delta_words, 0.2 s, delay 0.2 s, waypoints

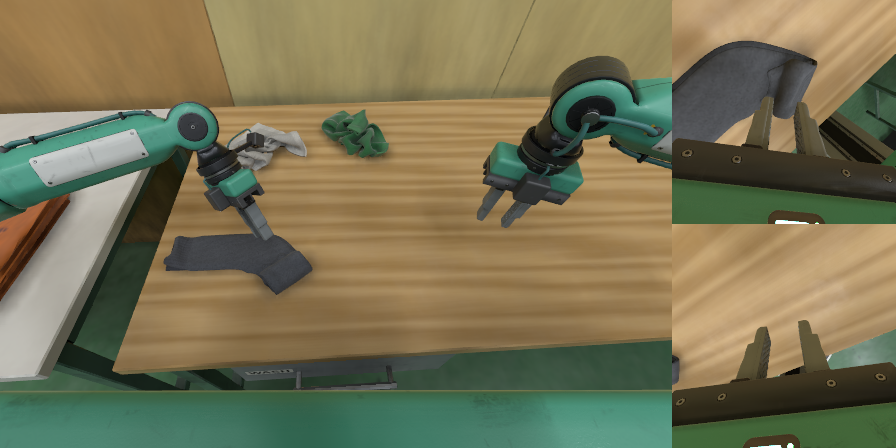R 268 384 316, -8 100 0, 95 8 -32, 30. L -140 448 331, 39 85 -34, 65 -52 -56, 23. Base. Head 0 52. Camera 1335, 0 79 61, 100 0 0

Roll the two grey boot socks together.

R right 0 L right 9 up 6 near 8 tipaway 11 ccw 1 tipleft 13 B500500500 E500500
